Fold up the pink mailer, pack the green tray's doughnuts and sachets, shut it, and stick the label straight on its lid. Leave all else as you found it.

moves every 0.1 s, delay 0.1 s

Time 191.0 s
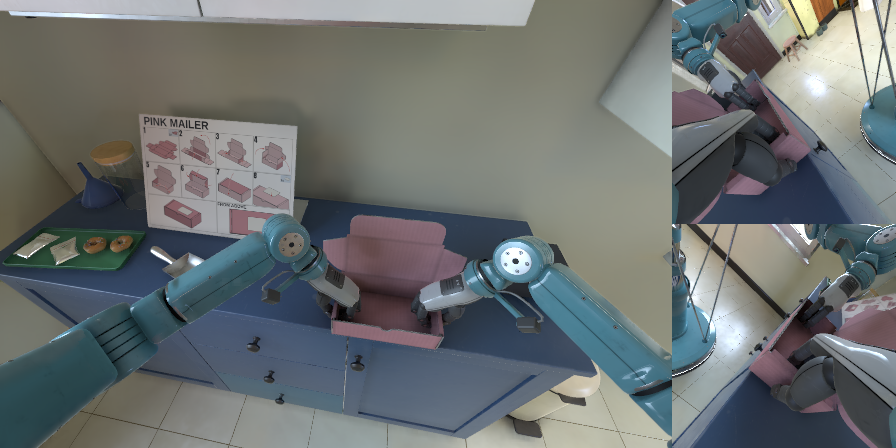C544 R549635317509600498402509516004t515538623i520557624m504557624e600590253 L499635321492600501402492516003t515461623i521443625m505442624e422595287 E510544

R501499519t503525489i500484493m501491496 L504499519
R502500523t503526488i499483492 L505499524
R502500524500501500500 L504499525500501500500
R502500524t503528486i499483492m500491495 L504499525
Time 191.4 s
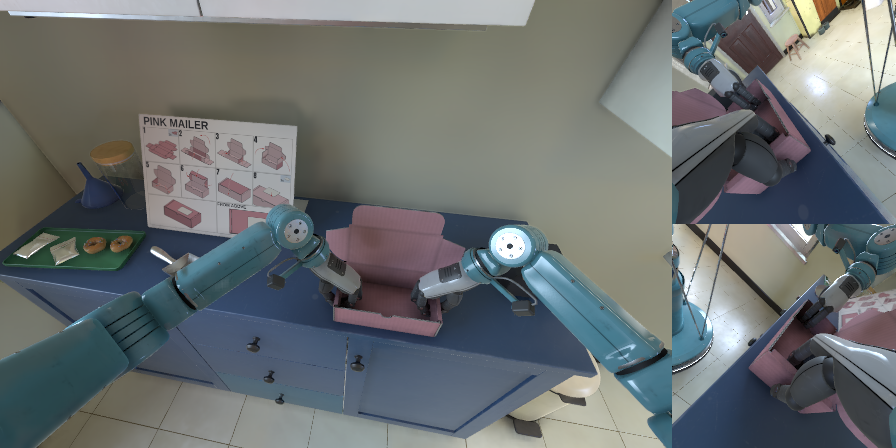C544 R550635326508600498402509517004t515538623i519556624m505557624e596589260 L500635331492600501402492517003t515461623i521443625m505442624e427592291 E510544

R502500523 L504500524501501500500
R501502515t504530486i500481492m500490495 L503502515
R499503506 L502503505
R499503500t502532484i495482491m500490495 L501503500
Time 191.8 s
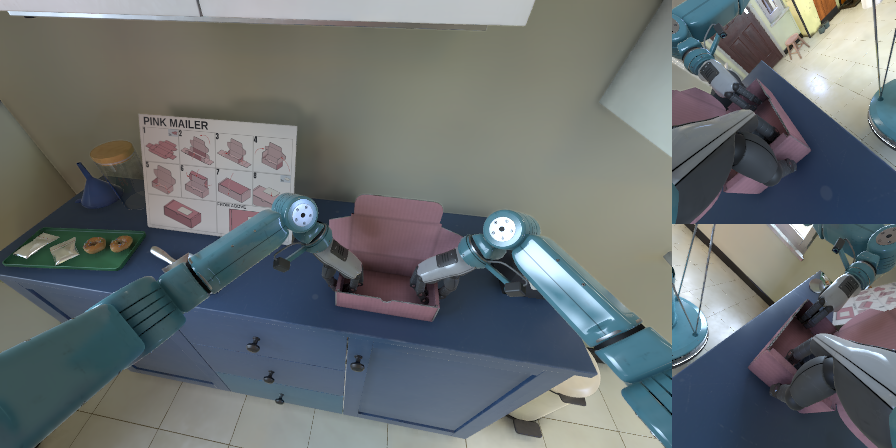C544 R551636331508600498402509517003t518537623i528555624m504555623e593587264 L501636336492600501402492517003t515461623i521443625m505442624e431590294 E510544

R500504499t501534482
R500504499
Rt501536480i492483491m501491495
Rt501537480i492482491m501490495 Lt502465480m500510494
Rt502536480i495480489
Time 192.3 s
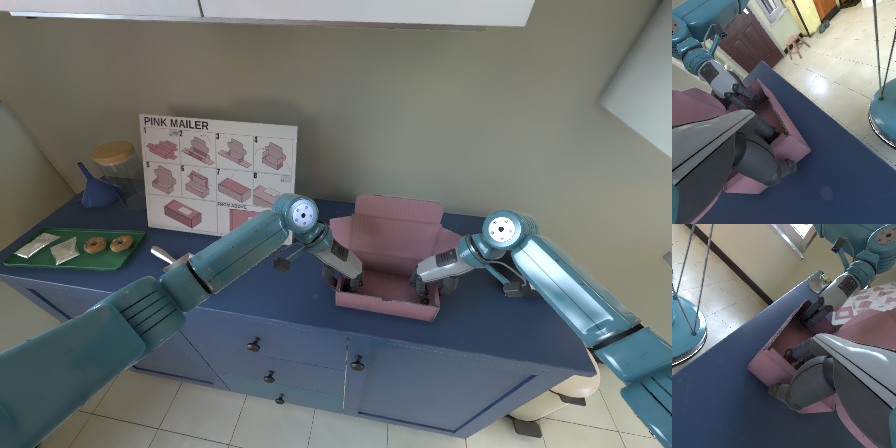C544 R551636331509600498402509518003t516538623i520556624m504556624e593587264 L501636337492600502402492517003t515461623i521443625m505442624e431590294 E510544

Rt504528487i502483493m500491496 Lt501473487i499517492m500508496
Rt502510497i502493498m500497499 Lt500490496i500506498m501503499
Rt501500500i500501500m500501500 Lt500501500i500499500m501500501
Rt500499500i499501500 Lt500501500m501499500
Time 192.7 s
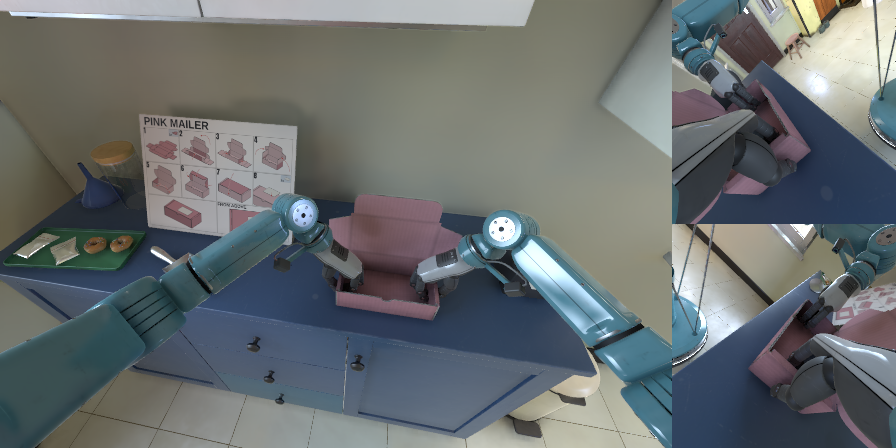C544 R551636331508600498402509517005t515536624i520556624m504557624e593587264 L501636336492600502402492517005t515463623i521442625m505442624e431590294 E510544

Rt500499500i500502500m500502500 Lt500501500i500498500m500498500
Rt500499499i500503500m500503500 Lt500501500i500497500m500497500
Rt500494499i500507500m500507500 Lt500506500i500493501m500494501
Rt500487500i500515501m500512501 Lt500514501i500485501m500488501
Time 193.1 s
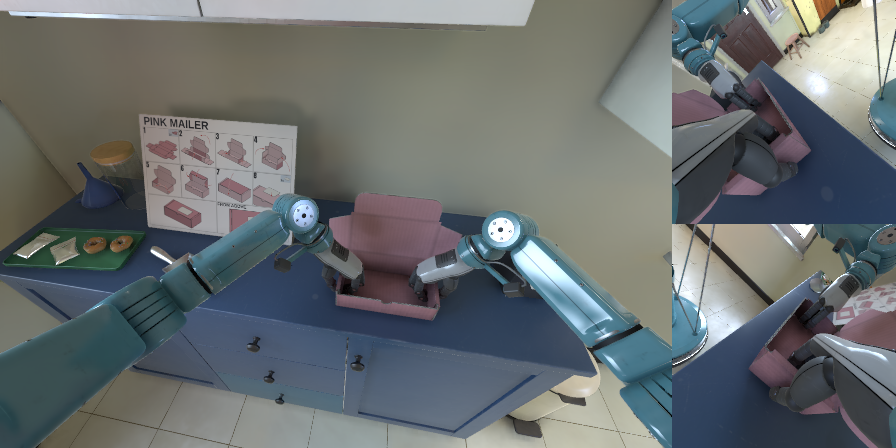C544 R551636331508600498402509517011t515533623i520559624m504561624e593587264 L501636336492600502402492517011t515466623i521440624m505438624e431590294 E510544

Rt500487501i501519501m500511501 Lt500514501i500482501m500489501
Rt500492501i501519501m500508501 Lt500509501i501482501m499493501
Ri502516501m500506501 Li501486500
Ri501512501 Li501489500
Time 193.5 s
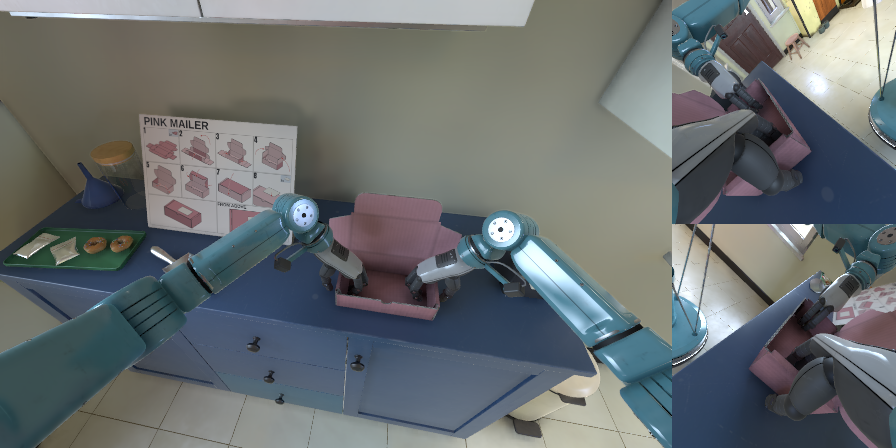C544 R551636331508600498402508517037t515521624i521575624m504571625e593587264 L501636336492600502402492518037t515479624i521425625m504428625e431590294 E510544

R500503500500500500500i501509501
R499502500m501502501 L499502500i500495501
R499501500i501505501 L499501500i500497501m500499500
R500499500 L499500500i500499501
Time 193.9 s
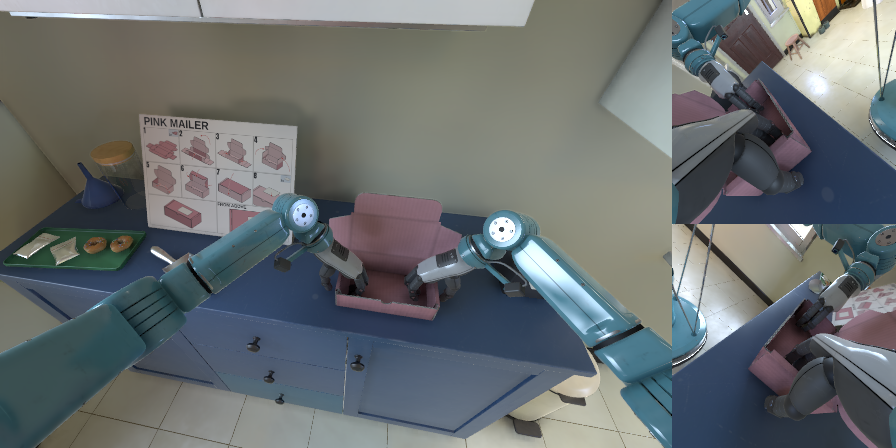C544 R551636331508600498402508517041t515521624i522580625m505574626e593587264 L501636336492600501402492518040t515479624i521420625m504427625e431590294 E510544

R500497499i500501501 L499497500i500501501
R500489500i500499501m499499500 L499489500i500502501
R500480500i499493500m499498499 L500480501i500506500
R500473501i499492499 L501474503i500507499
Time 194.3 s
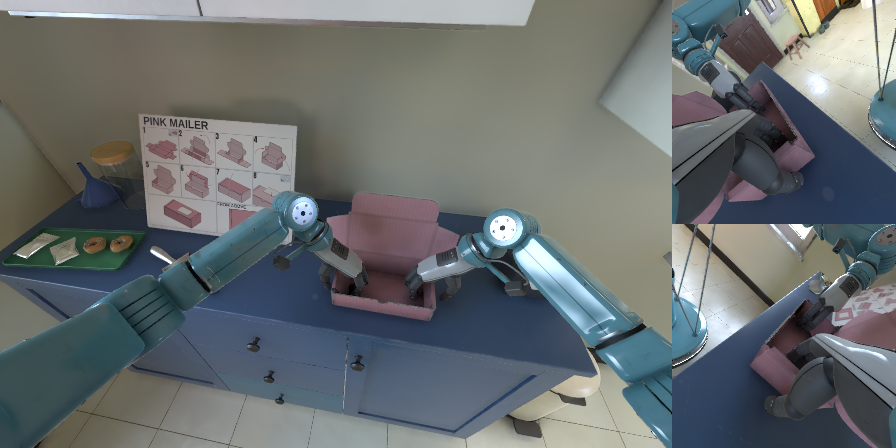C544 R551631331508600498402508517040t515521624i522579626m504573626e594585264 L501631336492600502402492517040t515479625i521422626m504427625e431589295 E510544

R500472502i499493499 L501471506t501492499m500503500
R501474502 L501473508t501484496i499507498m500506498
R503479502500500502500 L500479509499500499500t502480495i499509498m500506498
R513491501501500511500 L490492511498500490500t501491498i500505499m500502499
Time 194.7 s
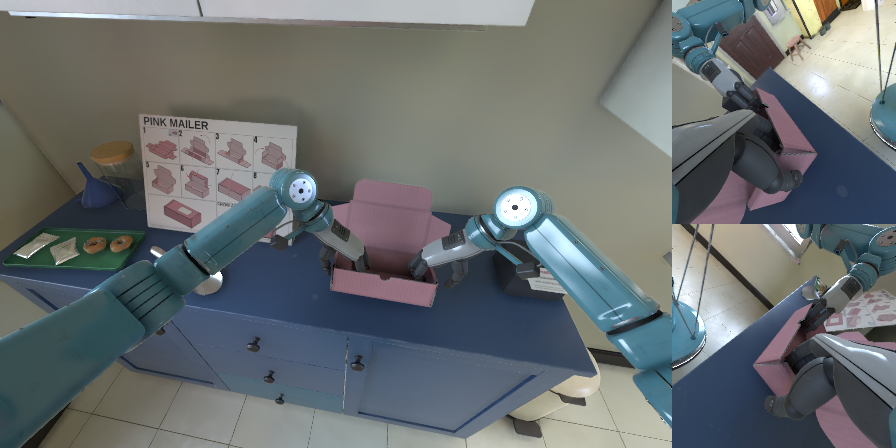C544 R551620332507600499402507517036t515521624i521572625m504572625e596582266 L501620339492600501402492517022t516468622i521429624m504432624e432584299 E510544

R522503500503500518500 L480503512497500482500t500502501i500501500
R518506499503500514500 L482506508497500486500t499507502i500499501m500500501
Rm500499500 Lt499513502i500497501m500497501
R504502500i500495500 L497501502
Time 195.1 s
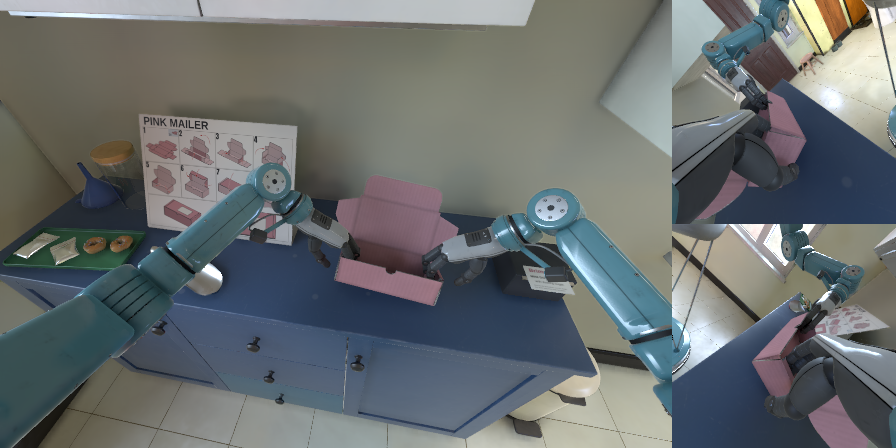C544 R556621332489599502402489517041t515521624i521577626m504577626e599584262 L497621342510599497402510518028t515470623i521427625m504427626e427587296 E510544

Ri500493499m501494499 Lt500507501
Ri500492499
R502502499i500491499m500493499 L497502500i500503500m501503499
R501504497i500491499m500493499 L496506497i500504500m501504499
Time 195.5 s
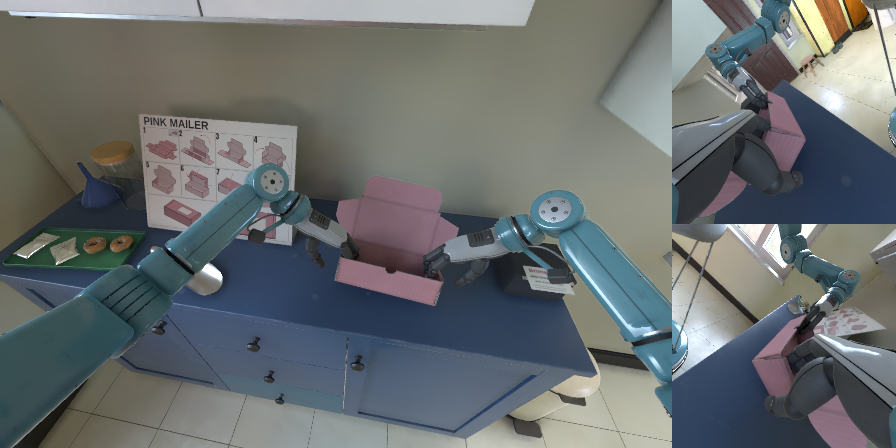C544 R556621332489599502402489517040t515521624i521577626m504576626e599584262 L497621342510600498402510518039t515479624i521425625m504425626e427587296 E510544

R500506495i500490499m500492499 L495512494
R500508494 L494516492i500505500m500505499
R500510493499501499500i500491499m500493499 L494517492m500506499
R500511493i499491498 L495517494i500507499m500507499
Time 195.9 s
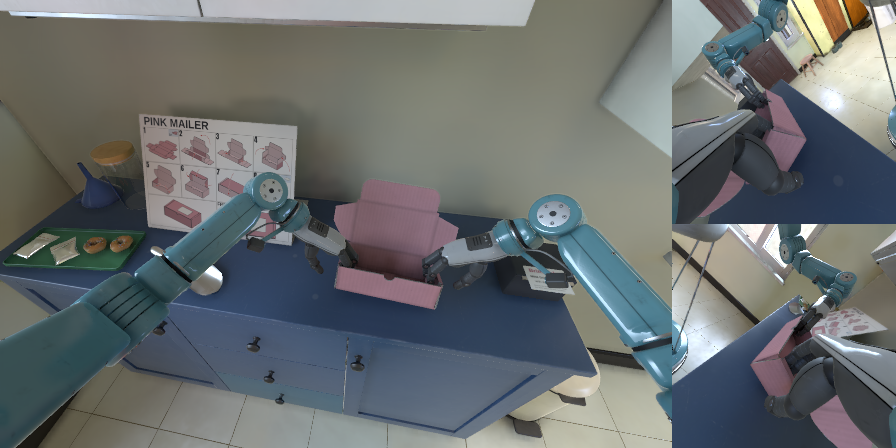C544 R555622330489599502402488517037t515521624i522574626m504573626e599586260 L496626340510599498402510518040t515479624i521424626m504424626e425590293 E510544

R501512493 L495516496m500508499
R502512493m500494499 L495514497i500508499
R503511495 L496511498m500509498
R503510496 L496509499i500509498
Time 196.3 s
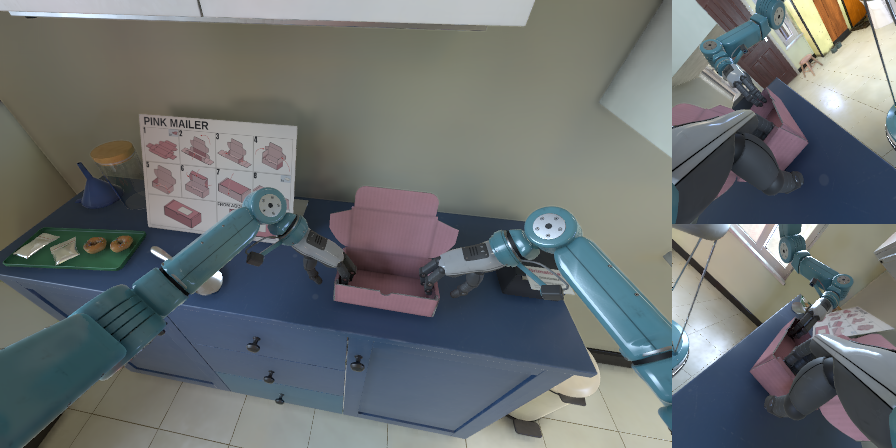C544 R553627327488599502402488517036t515521624i521572626m504572625e599588257 L495632337511599498402511518039t515479624i522425626m504425626e424592291 E510544

R504508497e504499497 L496508500500499501500i499509498m500509498
R504507498 L496507500i499509498m500509498
R504506499 L496506500i499509498m500509499
L496504501
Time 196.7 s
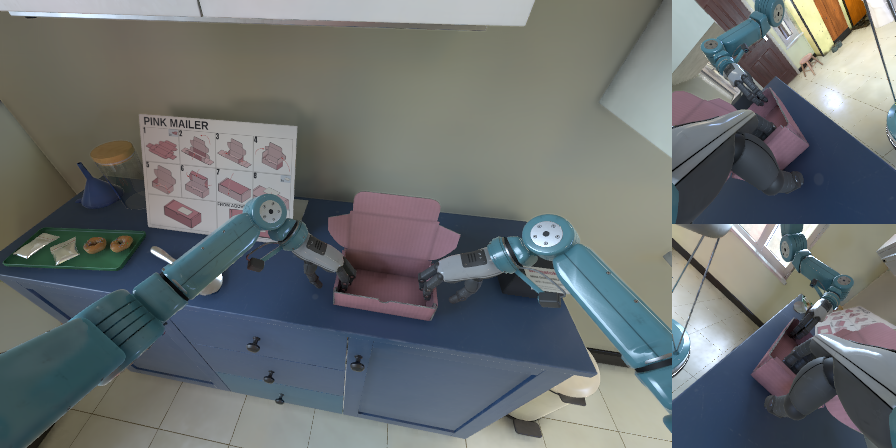C544 R553628326488599502402488517037t515521624i521573626m504573625e600588256 L496634337511599498402511517038t515479624i521426626m504426625e424593290 E510544

Lm500510499
Ri500491498
Li500509497
L496502501
R501502500 L499502501i500509498m500509498
R498501501 L502501500i500509498
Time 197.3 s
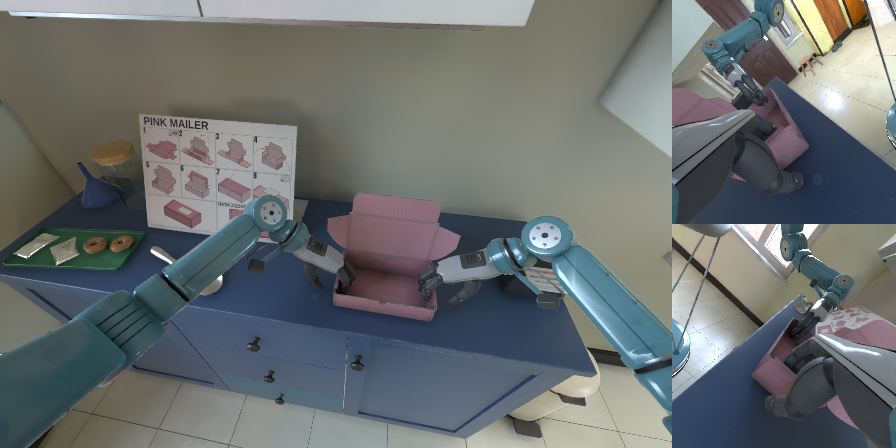C544 R553629326488599502402488517036t515521624i521573626m504573625e600588256 L496634337511599498402511517036t515479624i521428625m504428626e424593290 E510544

R495500503 L505499501
R494499504m500496499 L506498501
R496499502i500496498m500498499 L504499500i500503499m501503499
Ri500499499m500502500 Li500500501m501500499
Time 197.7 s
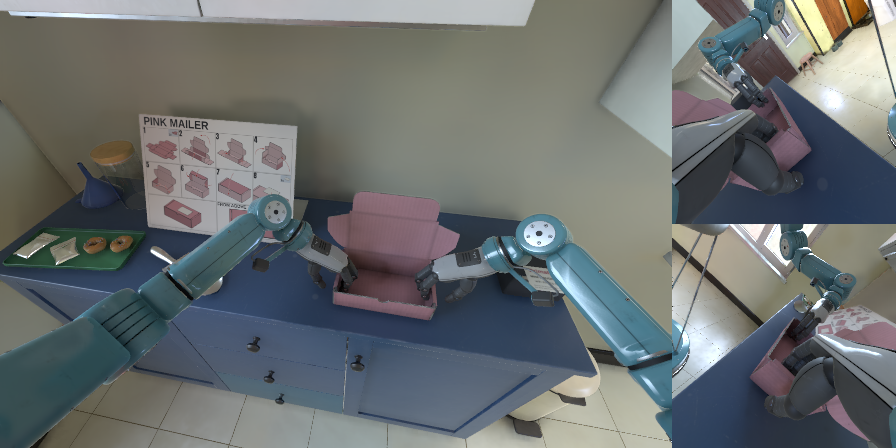C544 R551628327489599502402489518031t515521624i521566624m504567624e598588258 L498633337510599498402510517029t515479624i521435623m504435624e426592291 E510544

R499500500i500501500m500505501 Li500498501m500498500
Ri500502501 Li500497501m500497501
Ri499502501 Li500497501m500497501
Ri499502501 Li500497501m500497501
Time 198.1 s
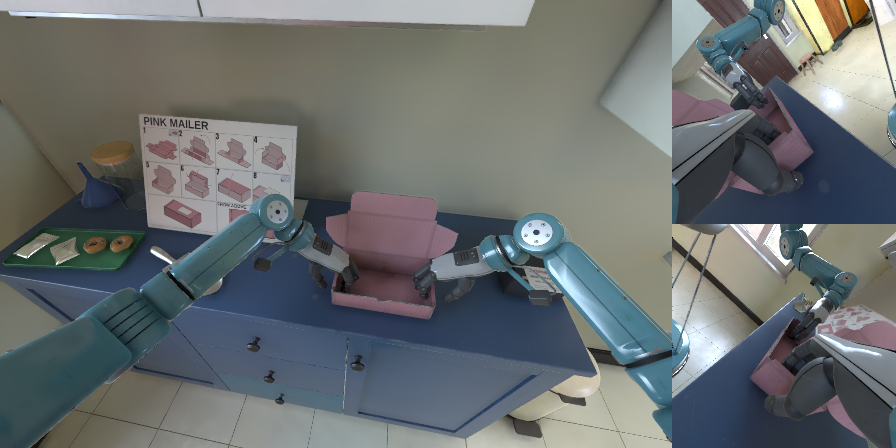C544 R551629327489599501402489518034t515521624i521568624m504571625e598588258 L498634337510599498402510517032t515479624i521432625m504432624e426592291 E510544

R499500500i500502500 L501500500i500497500m500497501
R494500502i500502500 L505500501m500497501
R489500505 L509500501i500498500
R491500504 L507500501
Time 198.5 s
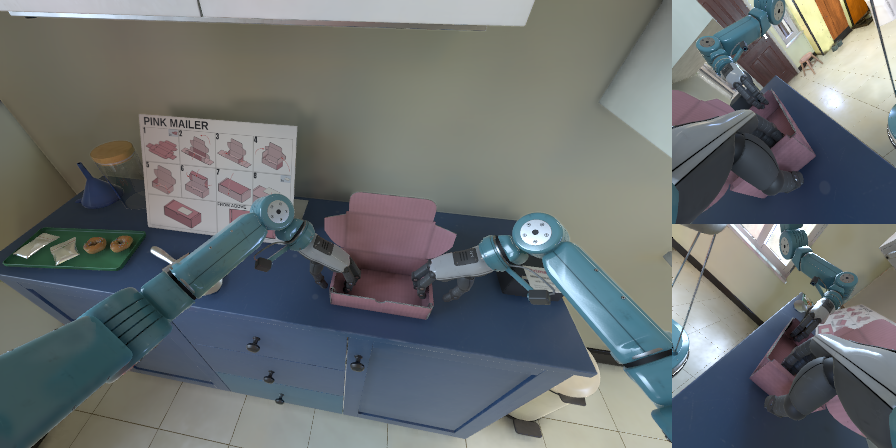C544 R549628328490599501402489518035t515521624i521571625m504572625e597588259 L499633337510599498402510517035t515479624i521428625m504428625e428592291 E510544

hold
hold
hold
R502490502 L500501500501501504500t500495500i500505500m500505500
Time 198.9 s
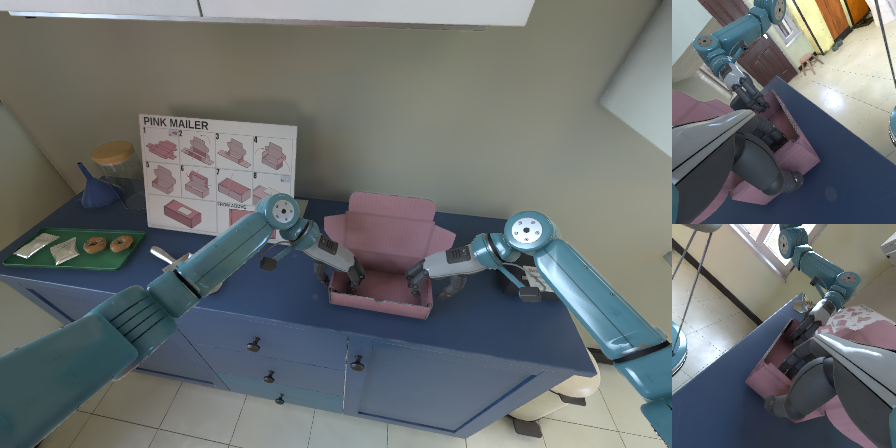C544 R548628329490599501402489518035t515521624i521571625m504572625e596588260 L501633337510599498402510517036t515479624i521428625m504427626e428592291 E510544

R504481503 L500502500502501508500
R508479505i501501500 L501502500502501510500t500495500i500505500m499500500
R510484505500501500500 L501502500502501510500t500501500i500505500m500498500
R512492506 L500504500501501507500t501494499i500504499m500503499
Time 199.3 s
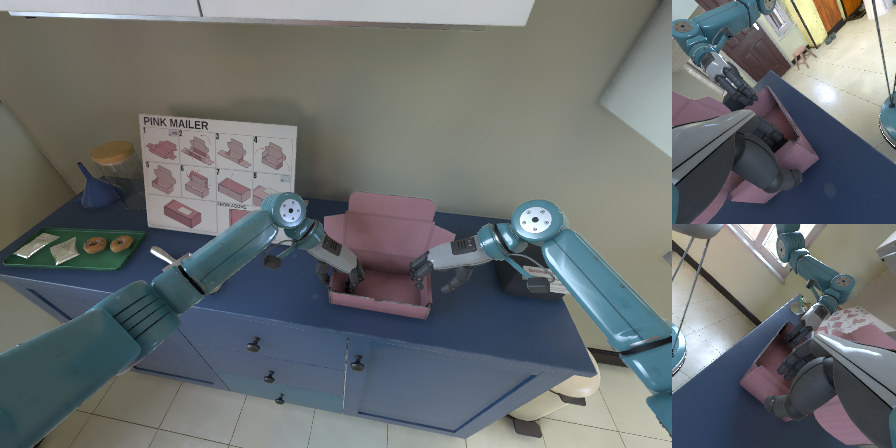C544 R550621331490599502402489518036t515521624i521572625m504572625e598585261 L500634337497600501402497519029t515475624i521433626m504429626e430590294 E510544

R512500505 L498506500t502478493i499513496m500510497
R507505503 L497505500500500501500t504464485i499521491m500515495
R502507501 L497502501500500501500t504466484i499523490m500512495
R500508500 L498500501501500501500t503476489i499522490m501510497e497496502
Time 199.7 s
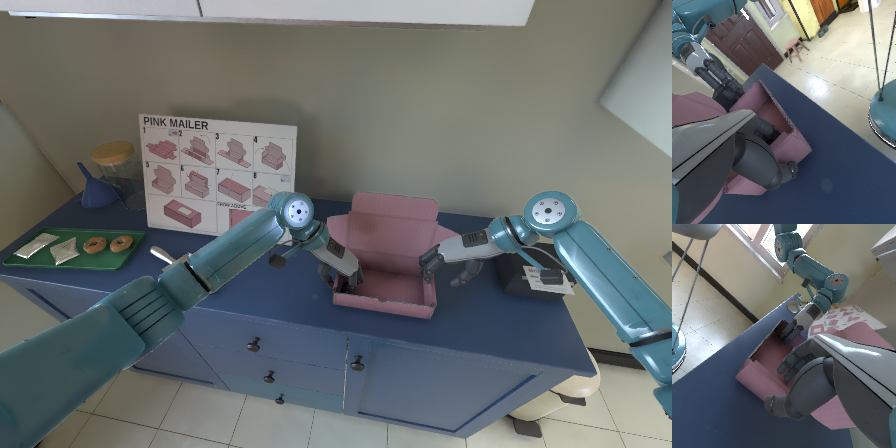C544 R554622332489599502402489519036t515521624i521572625m504572625e598585262 L500636337494600501402494519004t516459620i521441623m504440623e431590294 E510544

R500507500 L498500500501500501500i499523490
R500506500 L498501500500500501500t503475488m501510497
R501506499 L498501500500500502500t503472486i498523489m500511496
R502506499 L498501501i500524488m500512495
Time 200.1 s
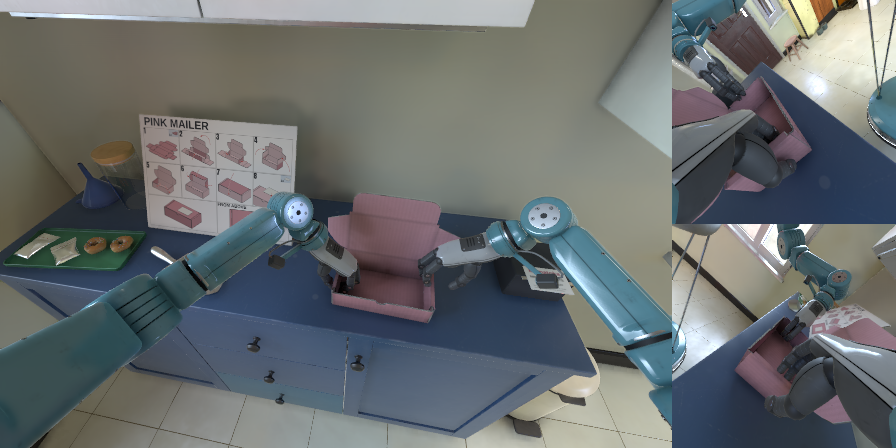C544 R554624332489599502402489518036t515521624i521572625m504572625e598586262 L499636338493600502402492519004t515460621i520442623m505441623e430589295 E510544

R502507500500500499500i499500501
R502507500i499499501 L498501501500500501500
R502507499 L497501501
Ri500497500
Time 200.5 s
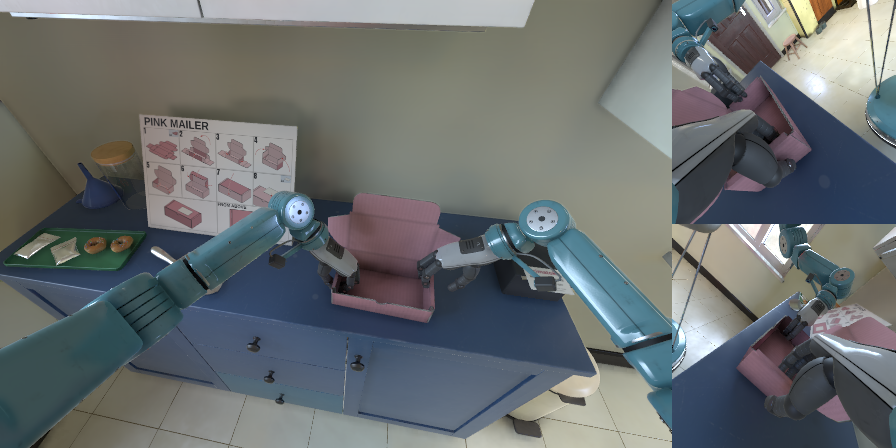C544 R554626332489599502402489518038t515521624i521574626m504574625e597586261 L499636338491600502402491519003t515460621i520442624m505441624e430589295 E510544

Li500525488m500513494
R502503500i500496499
Rm500497500
Ri500495499
hold
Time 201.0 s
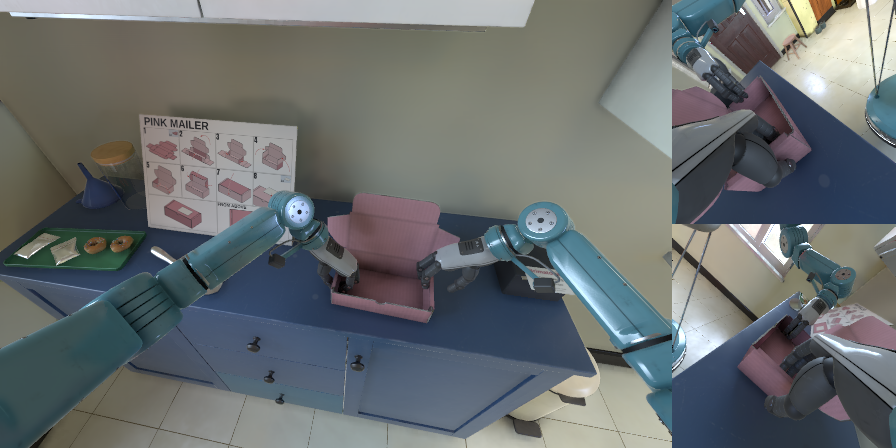C544 R554626332489599502402489518038t515521624i521574625m504574626e597586261 L499636338491600502402491519003t515460622i520442624m504441624e430589295 E510544

R502502500m500497500
R499500500i500495500
R496497501m500497500 Lm501514493
R496491500i500495499
R498486498m500498499
R502487495500502500500
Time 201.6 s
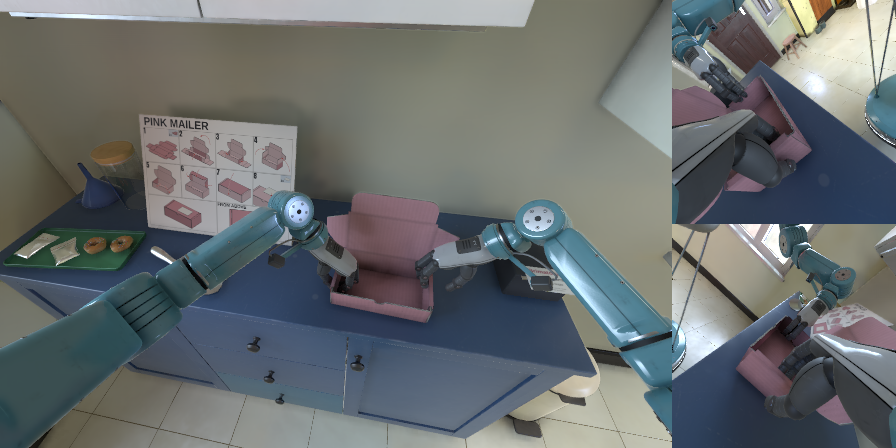C544 R552623332490599502402490518035t515521624i521572625m504571626e597585262 L498636338491600502402491519003t515461622i520443624m504441624e430589295 E510544

R505491494500504500500m500499499
R508497496500504500500
R509500498i500495499
R508501499
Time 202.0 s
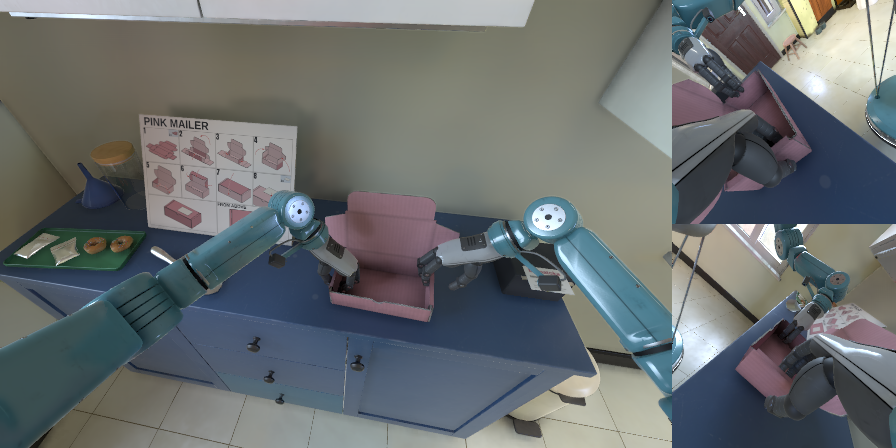C544 R553622330490599502403490522039t515521624i521575626m504575626e600586259 L499636338492600502402492520004t515461622i520443624m504441624e430589295 E510544

Ri500492499 L496503501
Ri500491499m500493498
Ri500490499
Ri500489498m500492498 Lt504472486m501515492
R503503500i500488498m500491498 L497503500
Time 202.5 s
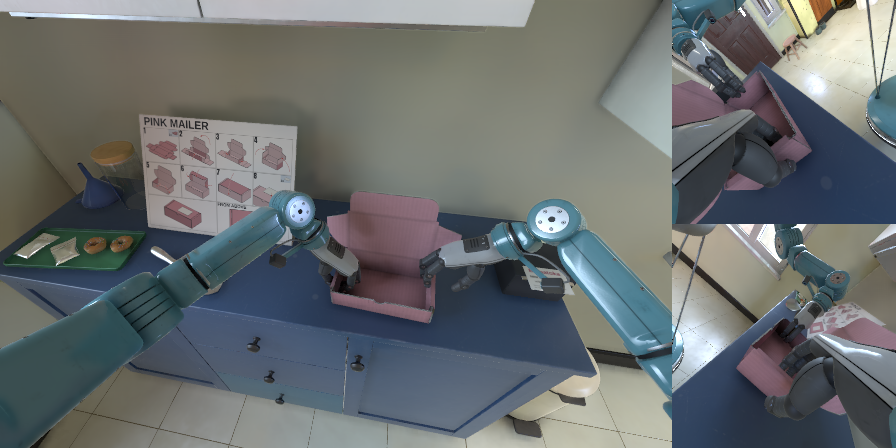C544 R554622330490599502403489522039t515521624i522576626m504575626e600586259 L499636338492600502402492520004t515460622i521443624m505441624e430589295 E510544

R502507501 L498503500
R500508501i499488498m500492497 L499503500
R497506502 L499502500
R493503502m500495498 Li499523489
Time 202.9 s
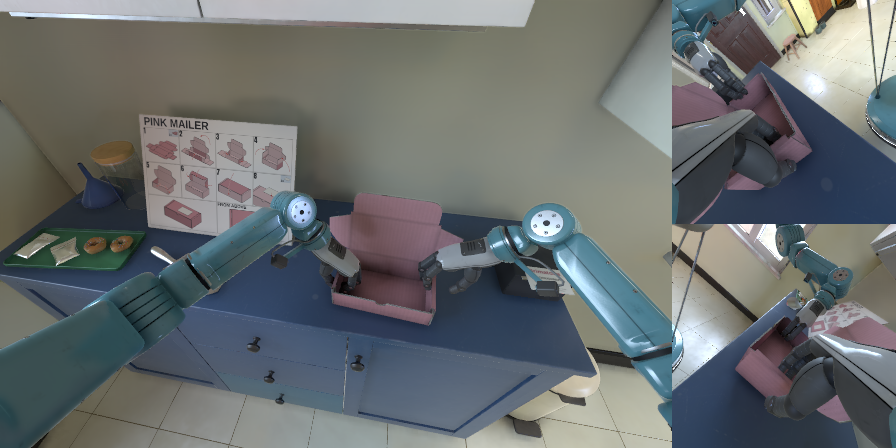C544 R552625330490599502403490523032t515521624i521568625m504568624e599587259 L500636338491600502402491519003t515461622i521443624m505442623e431589295 E510544

R491501503
R493500502i500498499m500502501
Ri500504500m500505502
Ri500508501m500505502
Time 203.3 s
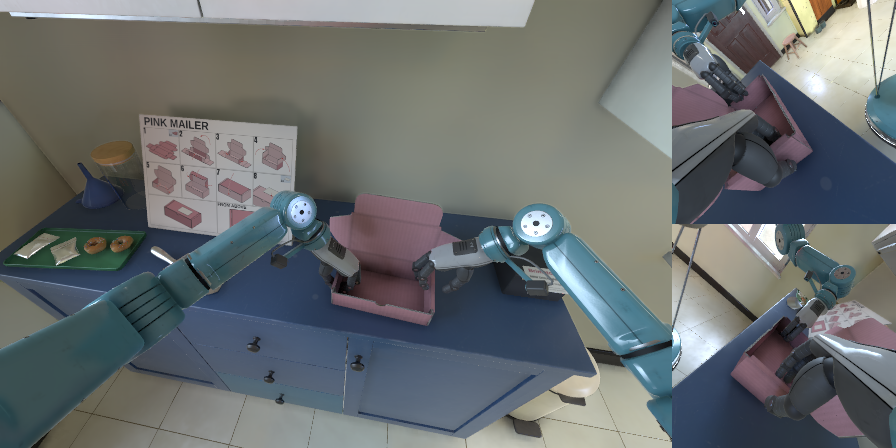C544 R550625331490599503403490523031t515521624i521565624m504569624e597587260 L499636338491600502402491519003t515461622i521444624m505442623e431589295 E510544

L500502500
R500499500i500504501
R499494500m500501500
R500488499
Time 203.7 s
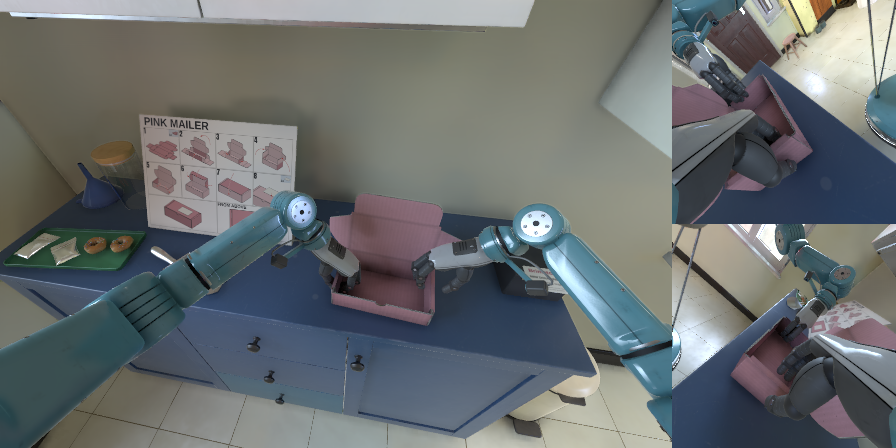C544 R550624331490599503403490523035t515521624i521572625m504572625e597587260 L499636338491600502402491519003t515461622i521444624m505442623e431589295 E510544

R504488496500502500500 Li499522489m500515491
R509492493500503500500
R512497493
R512501496
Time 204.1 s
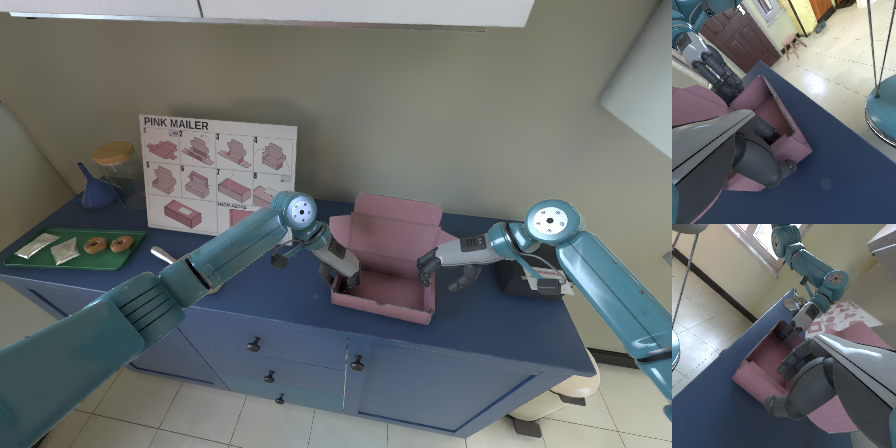C544 R553620329490599503404490525036t515521624i521572625m504572625e601586257 L499636338491600502402490519003t515461622i519444624m505442623e431589295 E510544

R507503498
R503504499
hold
R500502501
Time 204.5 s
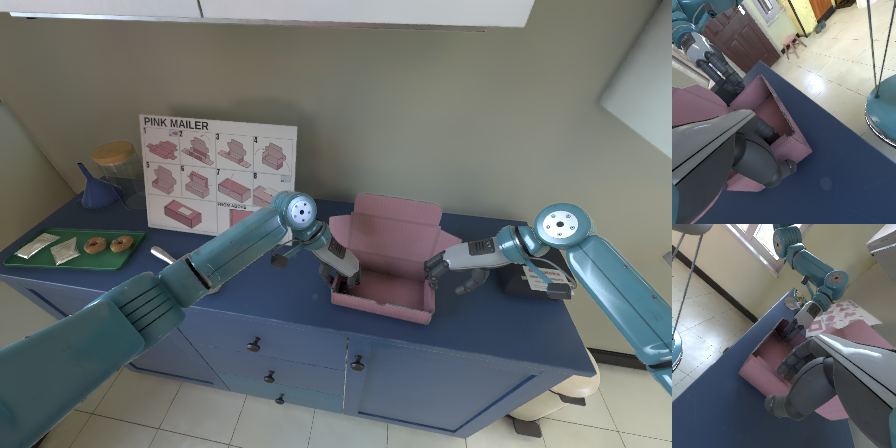C544 R555622328490599503404490525036t515521624i521572625m504572625e602587256 L499636338491600502402490519003t515461622i519444624m505442623e431589295 E510544

hold
hold
R500502501
R500505502
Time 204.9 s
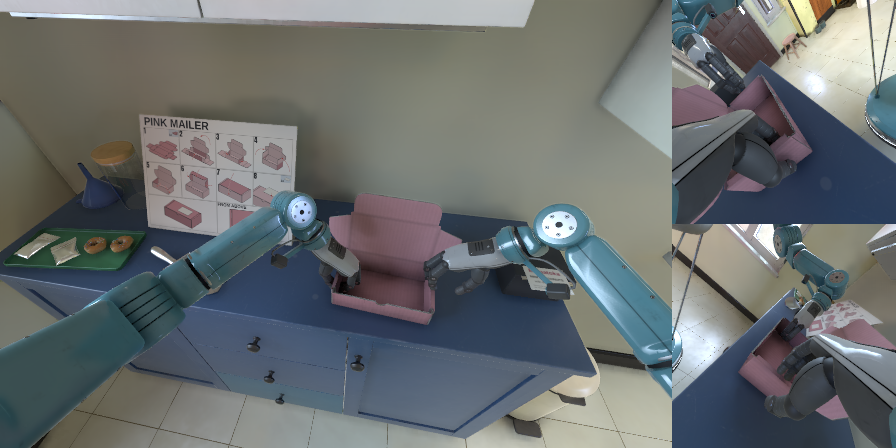C544 R555622328490599503404490525036t515521624i521572625m504572625e601587257 L499636338491600502402490519003t515461622i519444624m505442623e431589295 E510544

R500506501
R501507500i500501500
R501509500 Lt504472486m500516490
R501511500499500499500
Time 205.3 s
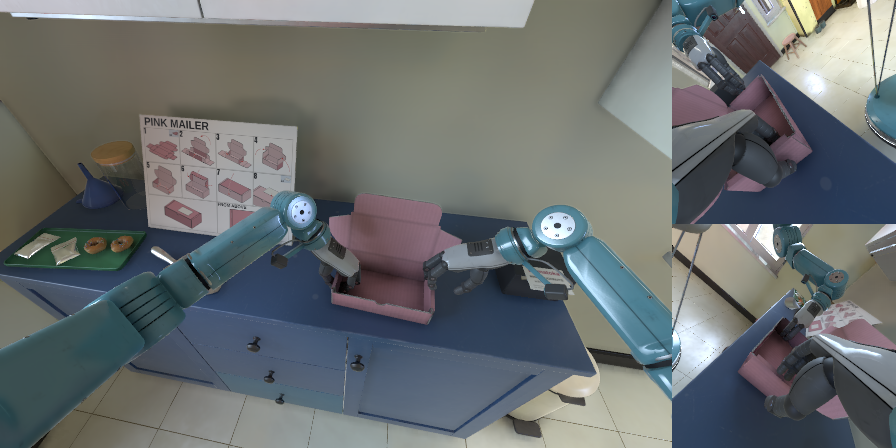C544 R555623329489599504404488525035t515521624i521571624m504572625e601587257 L500636338491600502402491519003t514462622i519444624m502443623e431589295 E510544

R502512500i500502501 Lm501515491
R502513500 Lt506471486m504513492
R502515499
R502516499i499503502m500501501
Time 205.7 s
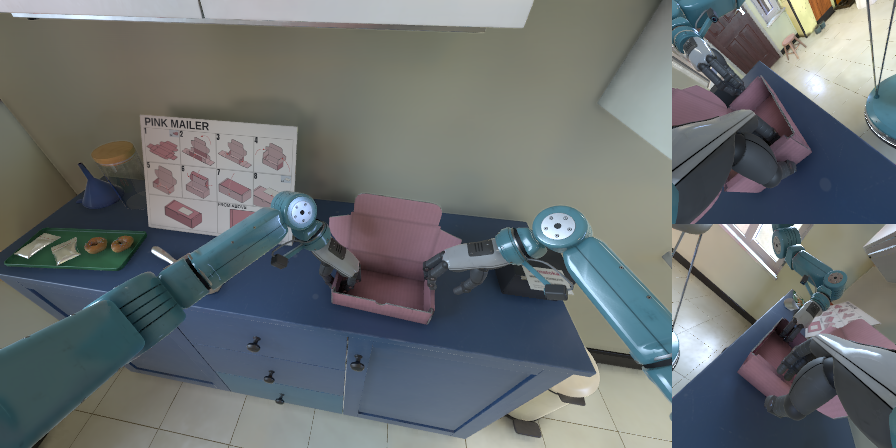C544 R555623329487599504404487525035t515521624i522571624m504572625e601587257 L500636338491600502402491519003t514462622i519444624m502443623e431589295 E510544

Lt505471486m503514491
hold
Lm501515491
Ri499504501 Lm498516490
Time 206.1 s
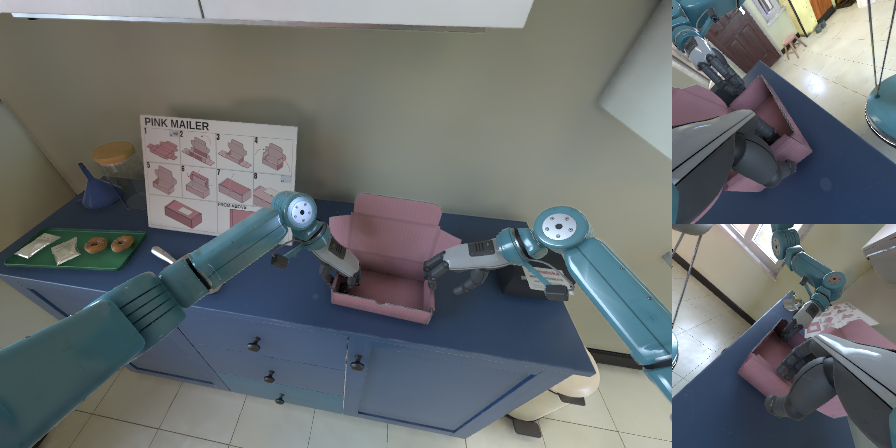C544 R555623329487599504404486525036t515521624i521571625m504572625e601587257 L500636338491600502402491519003t515462622i519444624m508443622e431589296 E510544

R502515500t500497500i499507501m500504500
R502511500t500492500i499514501m500511500
R501504500t500486500i499522500m500518500 Lm501514492
R501498500499500497500t500483500i499529498m500524499
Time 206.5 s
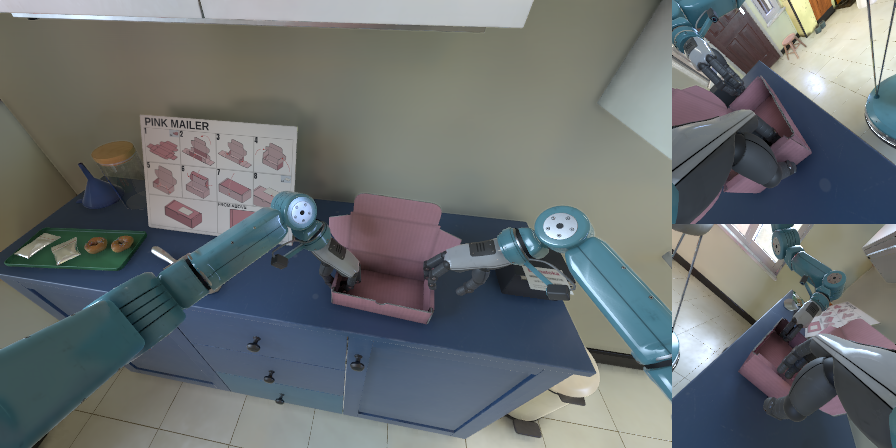C544 R556623328489599502404488525061t515511624i520588626m504586625e601587256 L499636338491600502402490519003t514462623i519445624m502444622e431589295 E510544

R502490500499501500500t500482500i500525497m500520499
R511490497494510507500t500482500i500512500m500514500
R517497494489521514500t500485499m500509501 Li501521489m503512493
R518502495486526518500i501500501
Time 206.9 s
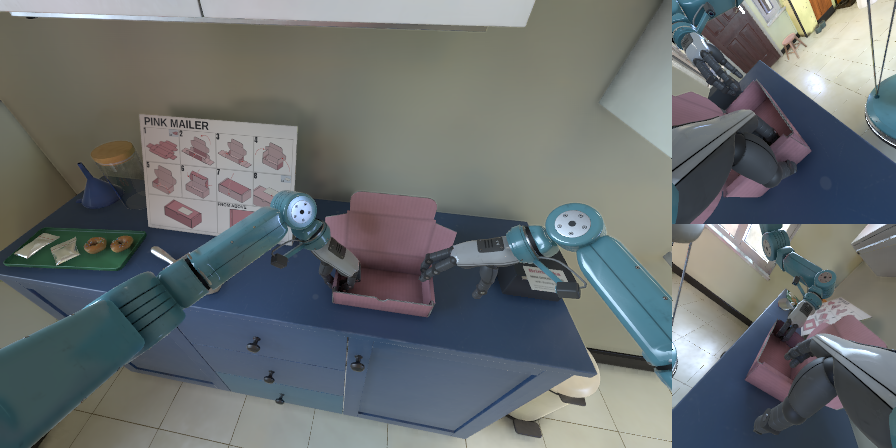C544 R560620326475597495413480545096t515489624i520605625m504605626e604588253 L499636338491600502402490519003t515462623i519444624m504444622e431589295 E510544

R515504496486526520500m500502500
R512505497486526520500 Lm500514491
R511506498485527519500
R509507499485527519500e503510475
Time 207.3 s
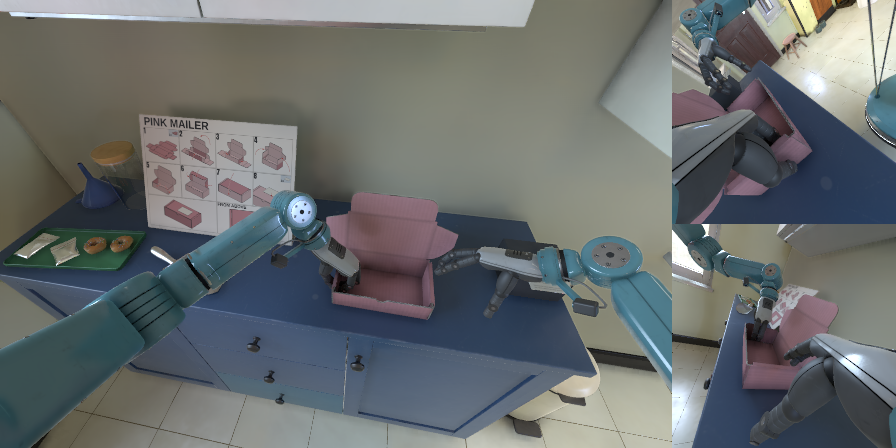C544 R564622325449586491440472575096t515488623i521605624m504606625e605593243 L499636338491600502402490519003t515462623i520445624m506444622e431589295 E510544

R506508499486526519500e502511474 Li499520490
R501508500486526519500
R495508502486526519500
R491508503486526519500 Li497517491
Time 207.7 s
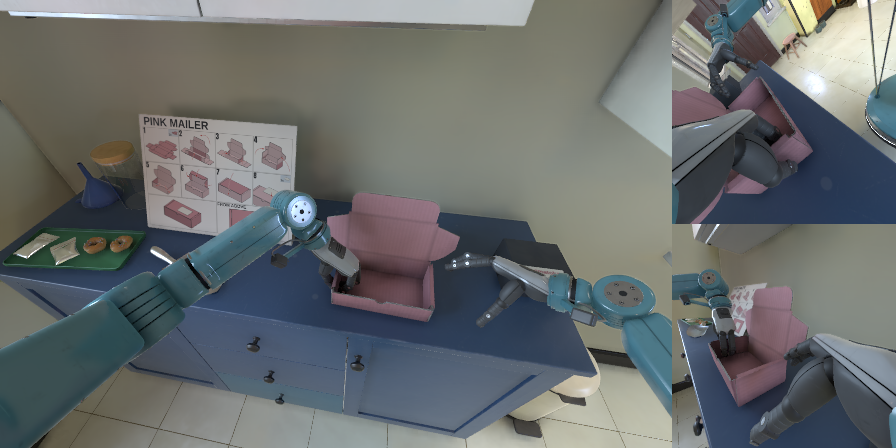C544 R563624326425566500482479596096t515488623i521606624m504606625e605597232 L499636338491600502402490519003t516463623i523445624m506444622e431589295 E510544

R491508502486526520500
R491508502486526520500
R491508502487525518500
R494504501492516511500
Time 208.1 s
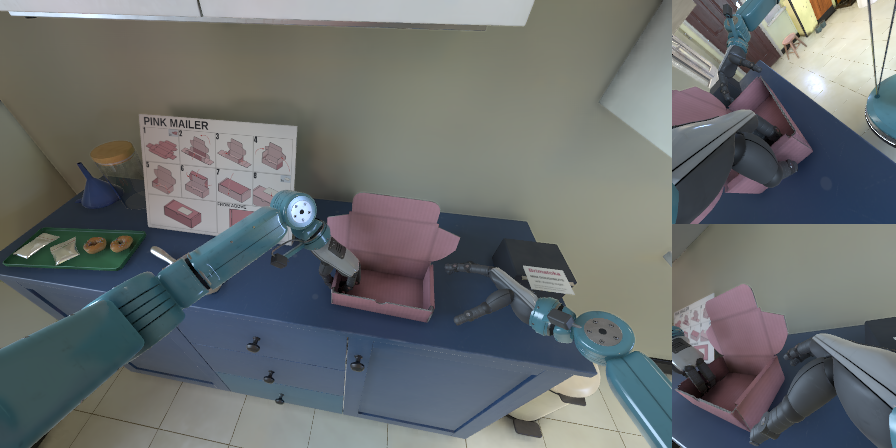C544 R559626327413545520522500598096t515488623i521606624m504606625e601602222 L499636338491600502402490519003t516463623i523445624m506444622e431589295 E510544

R498501500497506505500
hold
hold
hold
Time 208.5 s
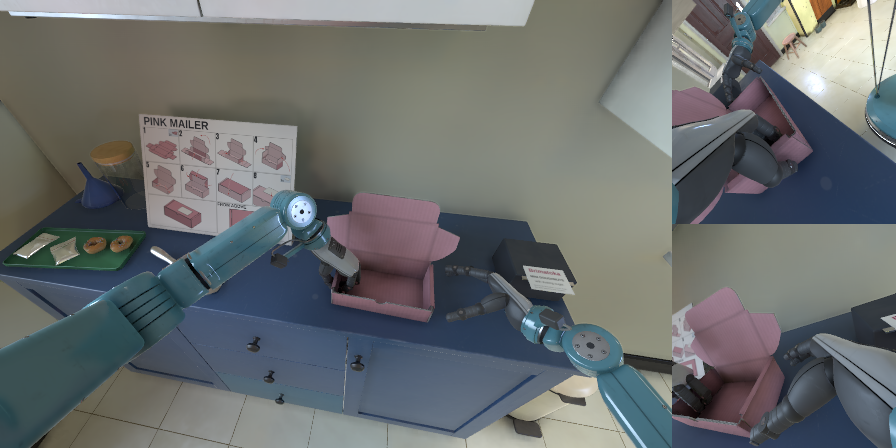C544 R559626328412542524527503596096t515488623i521606624m504606625e601603221 L499636338491600502402490519003t516463623i523445624m506444622e431589295 E510544

Rt500498500i500503499m500501500
Rt500492496i500510495m500506497
Rt498485491i500517489m500515491
Rt500481487i500519486m500516488
Rt503484487i500515487m500516487
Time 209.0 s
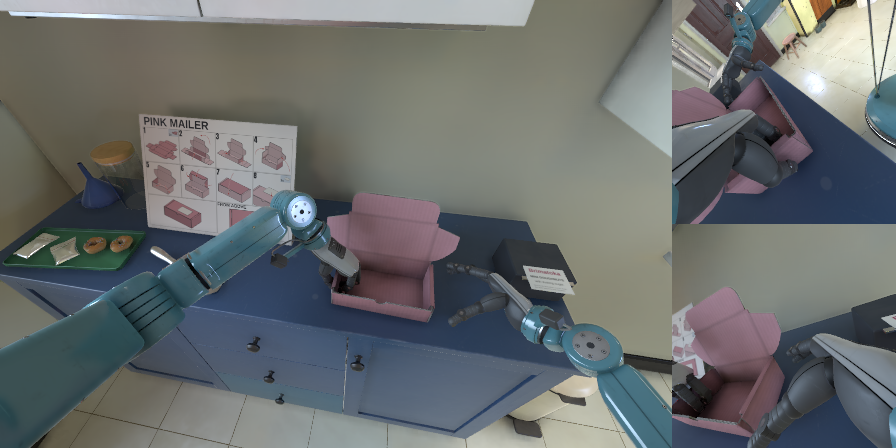C544 R559626328412542523527503596096t514473615i521621615m504619618e601603221 L499636338491600502402490519003t516463623i523445624m506444622e431589295 E510544

Rm500511491
Rt499496496
Rt498499499m500503498
hold
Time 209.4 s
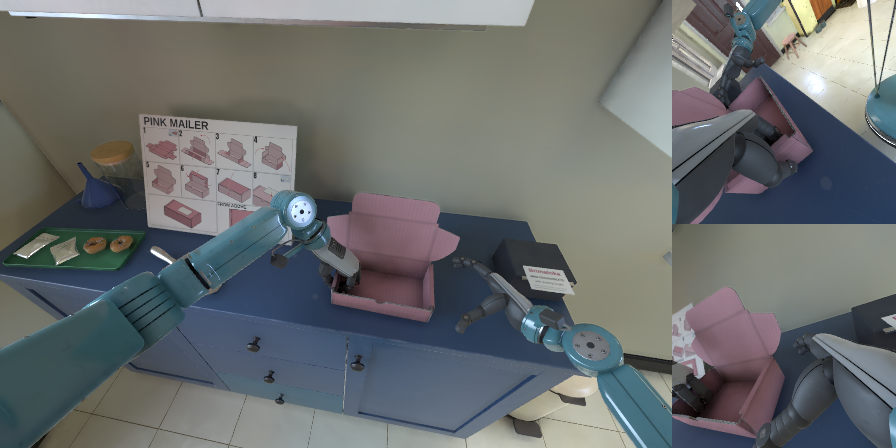C544 R559626328412542523527503596096t515464607i521630607m504630609e601603221 L499636338491600502402490519003t516463623i523445624m506444622e431589295 E510544

R493503503500499500500
R483506507500498499500
R477507509500497499500
R477507509500497500500 Lt505470485
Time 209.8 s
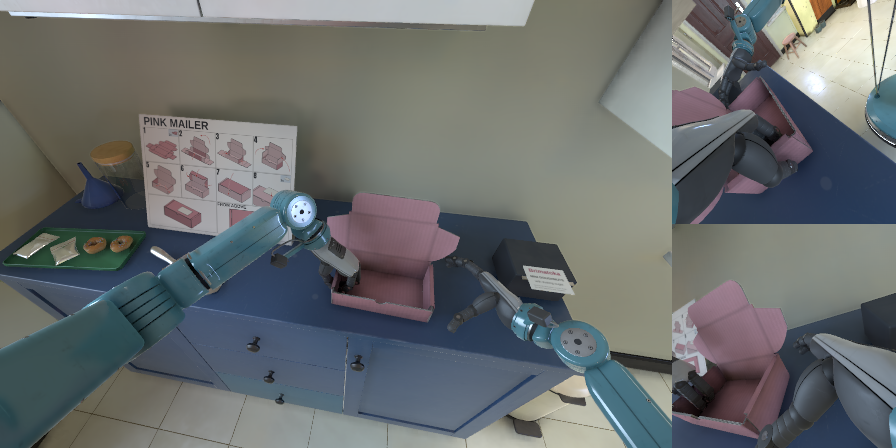C544 R551629330412542520524503597096t515464607i521630607m504630608e598604224 L499636338491600502402490519003t516463623i523445624m506444622e431589295 E510544

R483505506
hold
R499500501
hold
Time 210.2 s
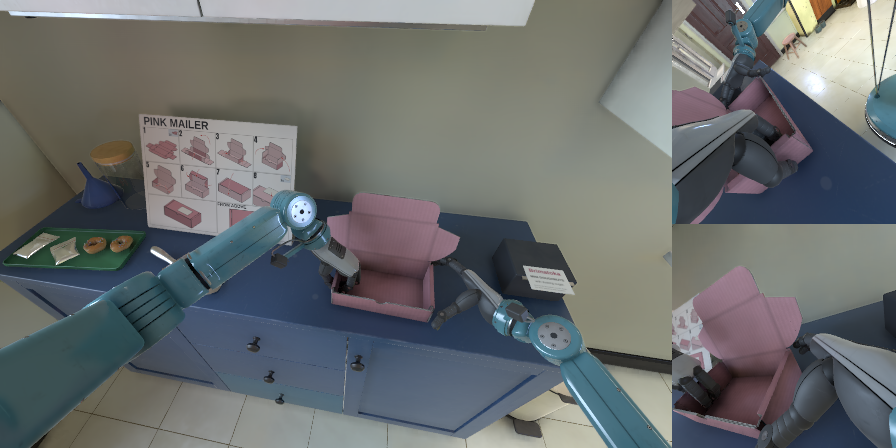C544 R548629331411542520523503597096t515464607i521630607m504630608e596605227 L499636338491600502402490519003t516462623i523445624m506444622e431589295 E510544

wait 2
Rt500504504i500495504m500496504
Rt500510508i500490508m500490508
Rt500512510i500487510m500488510
Rt501510507i500488509m500487509
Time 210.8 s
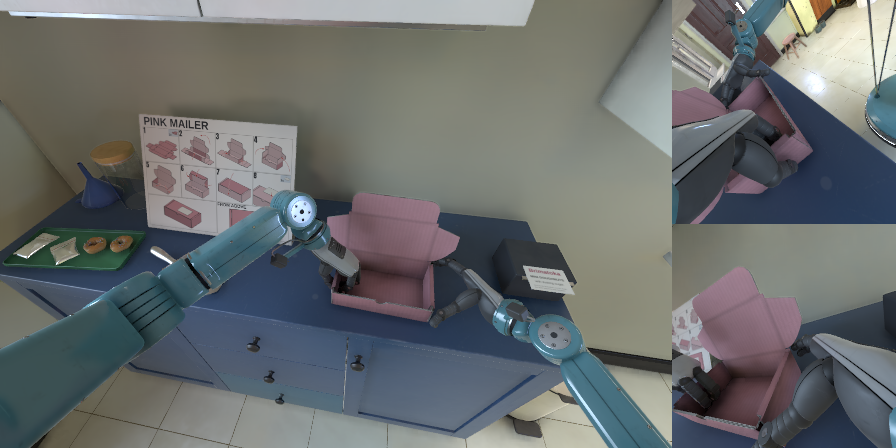C544 R548629331411542520523503597096t515472614i521621615m504622616e596605227 L499636338491600502402490519003t516462623i523445624m506444622e431589295 E510544

Rt501507504i500488508m500488508
Ri500493505m500487507
Rt500499500i500501498m500488504
Rt500498498i500491503m500499499
